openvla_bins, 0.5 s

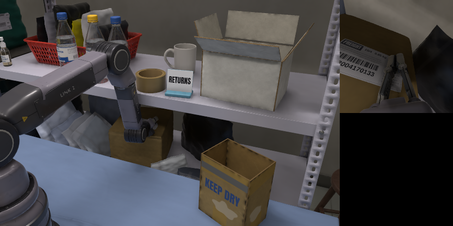R -61 27 1179, 25 -20 95, 80 -50 -32, 1. Camera 640, 0 -89 -45

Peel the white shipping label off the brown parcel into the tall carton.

123 126 129 100 163 74 0
